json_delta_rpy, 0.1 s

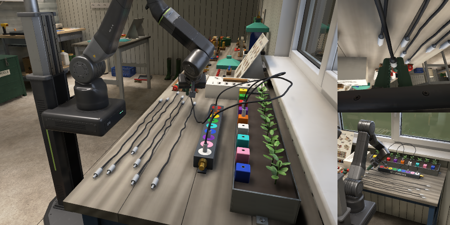R 498 98 922, -19 66 -72, -96 -27 0, 11. Base. Camera 678 -957 1278, -24 89 -39, 97 25 -1

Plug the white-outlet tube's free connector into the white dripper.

{"arm": {"position": {"x": 6.7, "y": -9.3, "z": 23.8}, "rotation": {"roll": -2.6, "pitch": -1.2, "yaw": 0.4}, "grip": 0.00}}
